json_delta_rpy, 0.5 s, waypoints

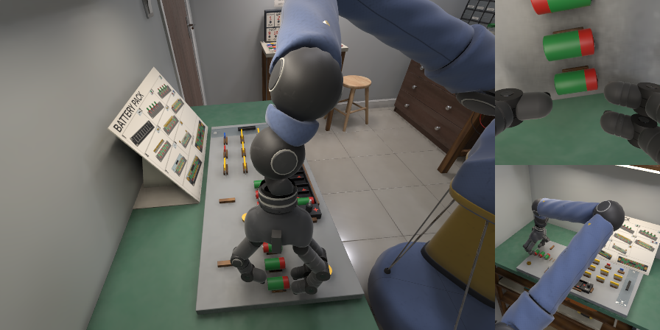R 790 -237 876, 13 22 -97, -75 66 5, 44, tips 0 -34 158, 15 32 160, -15 32 160. Base. Camera 930 -92 1332, -40 -66 -64, -83 55 -5

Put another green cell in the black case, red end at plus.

{"arm": {"position": {"x": 0.3, "y": -0.9, "z": -10.5}, "rotation": {"roll": -0.1, "pitch": -0.3, "yaw": -0.4}, "grip": 0.20, "thumb": {"thumb_x": 0.0, "thumb_y": 5.5, "thumb_z": 0.0}, "index": {"index_x": 0.0, "index_y": -6.5, "index_z": 0.0}, "middle": {"middle_x": 0.0, "middle_y": -6.3, "middle_z": 0.0}}, "base": {"forward": 0.1, "left": 0.0, "turn_left": 0.0}}
